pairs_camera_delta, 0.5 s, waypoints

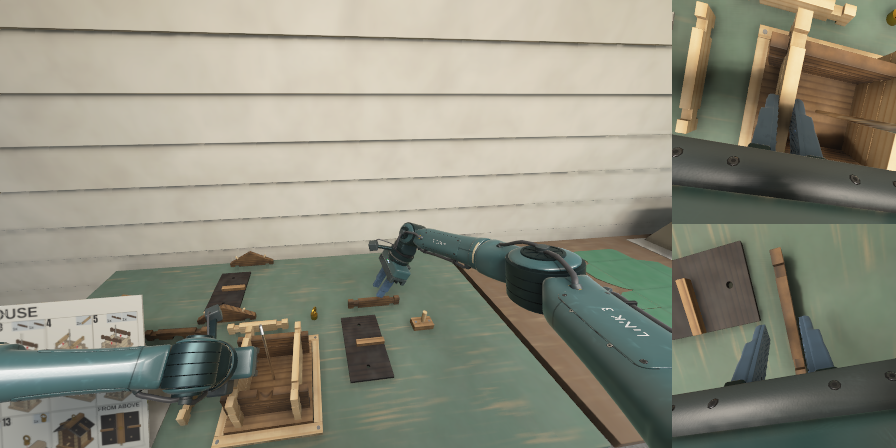R 135 202 703, -37 83 42, -11 -49 87, 32. L -206 305 485, -5 53 84, 99 -5 9, 13. Base. Head -7 30. Camera 603, 0 -87 -49

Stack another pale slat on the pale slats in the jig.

R: position x=+0 y=+0 z=+0 | L: position x=+0 y=+1 z=+1 rotation rx=+0.0 ry=+0.1 rz=+0.0 grip=+41 | base forward=+0 left=+0 turn_left=+0.0
